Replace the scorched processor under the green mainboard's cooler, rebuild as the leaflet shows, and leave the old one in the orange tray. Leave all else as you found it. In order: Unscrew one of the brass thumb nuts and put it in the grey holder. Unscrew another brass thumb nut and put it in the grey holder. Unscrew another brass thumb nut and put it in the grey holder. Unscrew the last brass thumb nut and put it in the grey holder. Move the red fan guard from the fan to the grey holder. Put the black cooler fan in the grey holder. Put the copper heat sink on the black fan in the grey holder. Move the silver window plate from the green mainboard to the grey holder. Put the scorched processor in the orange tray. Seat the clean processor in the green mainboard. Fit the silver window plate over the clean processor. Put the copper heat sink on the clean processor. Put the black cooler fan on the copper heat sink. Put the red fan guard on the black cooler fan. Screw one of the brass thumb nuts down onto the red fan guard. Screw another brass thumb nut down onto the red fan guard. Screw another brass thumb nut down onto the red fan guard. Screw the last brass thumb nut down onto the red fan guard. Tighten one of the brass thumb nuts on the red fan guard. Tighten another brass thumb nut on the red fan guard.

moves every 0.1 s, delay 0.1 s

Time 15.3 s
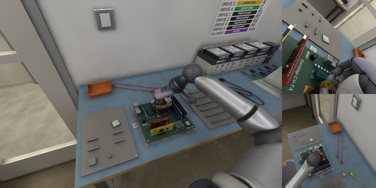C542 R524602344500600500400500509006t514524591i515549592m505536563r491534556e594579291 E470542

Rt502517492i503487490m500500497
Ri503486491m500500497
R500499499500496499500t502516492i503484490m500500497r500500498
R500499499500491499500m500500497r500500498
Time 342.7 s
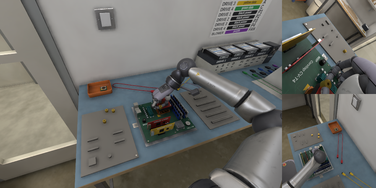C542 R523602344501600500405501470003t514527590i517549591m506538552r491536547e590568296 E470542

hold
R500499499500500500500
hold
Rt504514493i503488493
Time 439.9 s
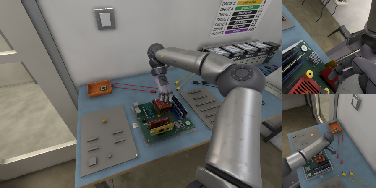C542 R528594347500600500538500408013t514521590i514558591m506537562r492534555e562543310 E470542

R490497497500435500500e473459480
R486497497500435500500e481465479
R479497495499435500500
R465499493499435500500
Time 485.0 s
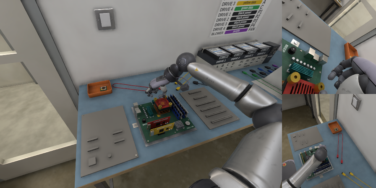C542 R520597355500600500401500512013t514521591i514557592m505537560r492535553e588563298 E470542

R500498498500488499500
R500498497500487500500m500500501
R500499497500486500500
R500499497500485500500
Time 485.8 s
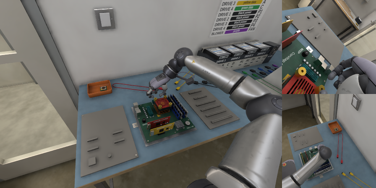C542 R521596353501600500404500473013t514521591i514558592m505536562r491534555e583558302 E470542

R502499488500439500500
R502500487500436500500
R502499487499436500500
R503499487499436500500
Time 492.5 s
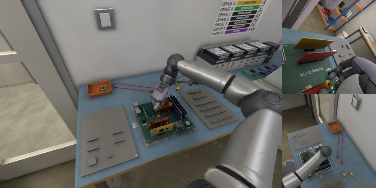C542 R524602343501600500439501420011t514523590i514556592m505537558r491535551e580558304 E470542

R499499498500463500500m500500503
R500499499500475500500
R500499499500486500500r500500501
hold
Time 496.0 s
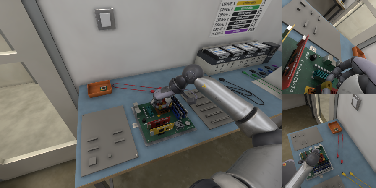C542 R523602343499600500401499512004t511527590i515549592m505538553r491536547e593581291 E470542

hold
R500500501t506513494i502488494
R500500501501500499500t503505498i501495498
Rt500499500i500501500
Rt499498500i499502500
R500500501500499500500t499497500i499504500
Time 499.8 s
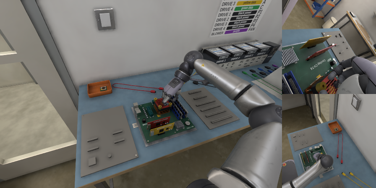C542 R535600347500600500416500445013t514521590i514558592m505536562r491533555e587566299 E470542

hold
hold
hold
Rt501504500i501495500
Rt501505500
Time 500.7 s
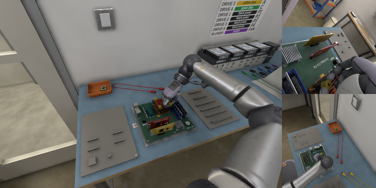C542 R535602347500600500417500445006t515525591i515552592m505536562r491533555e587566299 E470542

Rt500500499i500498498
Rt501507497i502493496m500500498r500501498
R500500500t502513494i503489492m500500497r500500497
Rt502513494i503488492
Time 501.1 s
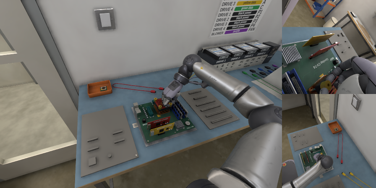C542 R535602347500600500417500445004t514525590i515549591m505536562r491534555e588566299 E470542

R500499500500501500500t501513494i503486492m500500497r500500498
R500499500500504500500r500500498
R500499500500508500500m500500497r500500498
R500500500501513500500r500500498
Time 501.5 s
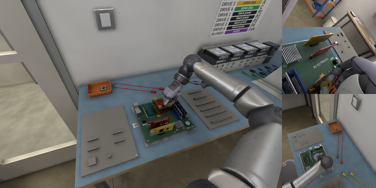C542 R535602347500600500416500446003t514527590i515549592m506536558r491534552e588567298 E470542

R500500501501517500500
R500500501500520500500i503486491m500500497r500501498
R500500501500521500500
R500500501500521500500
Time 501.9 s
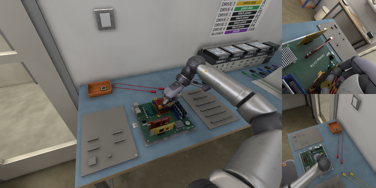C542 R535602347500600500407500462003t513527590i515549592m506536556r491534550e591571296 E470542

R500500501500520500500t504513493m500501499r500501498
R500500501500519500500
R501500501500518500500
R501500501500517500500
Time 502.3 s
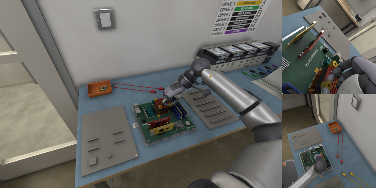C542 R535602348500600500401500486004t513527590i516549592m506537553r491535547e593577292 E470542

R501500501500516500500
R501500501500515500500
R501500501500513500500
R501500501500511499500
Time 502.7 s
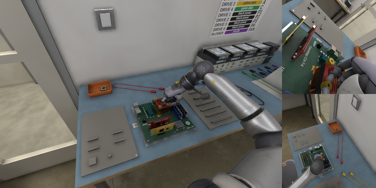C542 R535602348500600500400500505004t513527590i516549592m506537553r491535547e595581289 E470542

R501500501500509499500
hold
R501500501500503500500
hold
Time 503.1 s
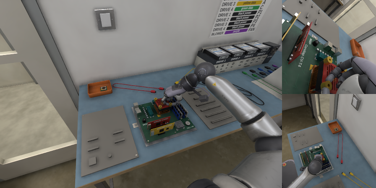C542 R536602348500600500401500516004t513527590i516549592m506537553r491535547e595583288 E470542

hold
R500500500500500500500
hold
hold
hold
R499499500500500500500
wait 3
R500500500t504510495i502490494
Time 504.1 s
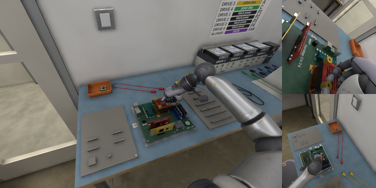C542 R535602348500600500401500515004t513527590i516549592m506537553r491535547e595584288 E470542

R501500500500501499500t501503499i500497499
R501500500t499499500i499501500
Rt499497500i498502500
R500500500500500500500t499496501i499503500
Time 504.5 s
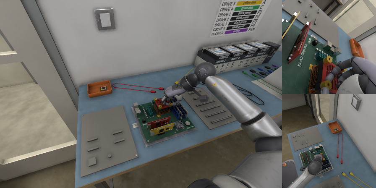C542 R536602348500600500401500516004t513526590i516549592m506537553r491535547e595584288 E470542

R499498500t500495500i500505500
R499488500t501497500i499508499m500499504r500499504
R499477499500498500500i499506500m500500505
R497469499500487500500t501500500i499502500m500500505r500499505
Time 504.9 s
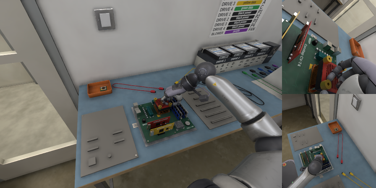C542 R536601348500600500401500516012t513521590i515555592m506537554r491535548e595583288 E470542

R495466498500472500500m500500505r500499505
R493468498500455499500
R491473498500443499500m500500503
R490477498500437500500r500500501
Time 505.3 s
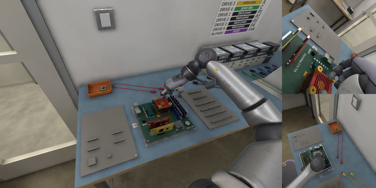C542 R535590347500600500401500487013t514521590i514557592m506537561r491534554e592572294 E470542

R490478498500437500500
R491481498500445500500
R492485498499455500500
R493488498499463500500e468466509
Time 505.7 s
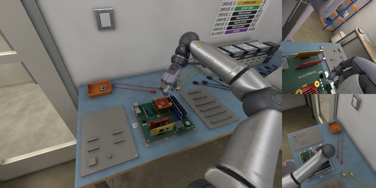C542 R532583347501600501436501423013t514521590i514557592m506537562r491534555e579554304 E470542

R494490498500467500500e465453500
R496489498501471500500e462446492
R498490498501477500500e465456491
R500493499500487500500e478475494
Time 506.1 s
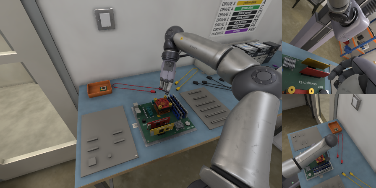C542 R529579346500600500475500403013t514521590i514557592m506537562r491534555e566540305 E470542

hold
hold
hold
hold
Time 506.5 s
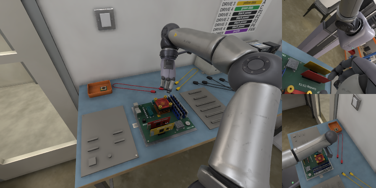C542 R530577346500600500486500401013t514521590i514557592m506537562r491534555e561533304 E470542

hold
hold
R499500499
hold
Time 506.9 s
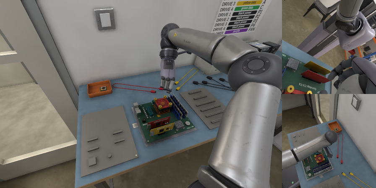C542 R530577346500600500486500401013t514521590i514557592m506537562r491534555e561533304 E470542

hold
hold
hold
hold
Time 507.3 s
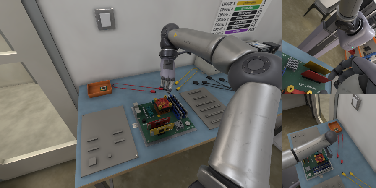C542 R529578346500600500486500401013t514521590i514557592m506537562r491534555e561533304 E470542

hold
hold
hold
hold
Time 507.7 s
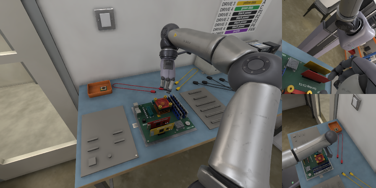C542 R529578346500600500486500401013t514521590i514557592m506537562r491534555e561533304 E470542

done
